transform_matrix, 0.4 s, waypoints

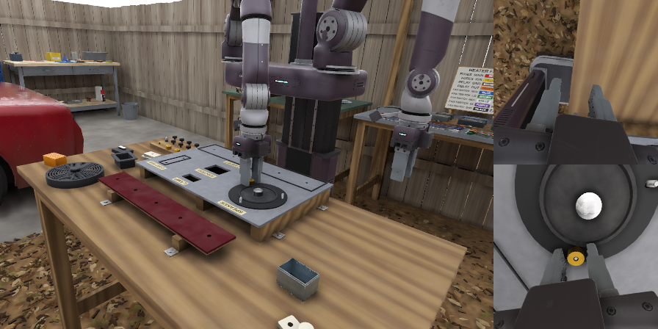R 308 112 71, 0 0 -100, 99 -13 0, 29. L 103 432 133, 0 0 -100, 100 -6 0, 38. Base. Camera 913 643 413, -69 -63 -35, -68 73 5
right matrix: 0.126 0.992 0.004 0.308 0.992 -0.126 0.000 0.112 0.001 0.004 -1.000 0.071; gripper: 0.029
left matrix: 0.061 0.998 0.001 0.103 0.998 -0.061 0.002 0.432 0.002 0.000 -1.000 0.133; gripper: 0.038
base: 0.000 0.000 0.000

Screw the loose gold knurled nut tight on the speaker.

right matrix: -0.667 0.745 0.001 0.308 0.745 0.667 0.001 0.112 0.000 0.001 -1.000 0.071
left matrix: 0.066 0.998 0.005 0.102 0.998 -0.066 0.004 0.431 0.005 0.005 -1.000 0.133
base: 0.000 0.000 -0.001
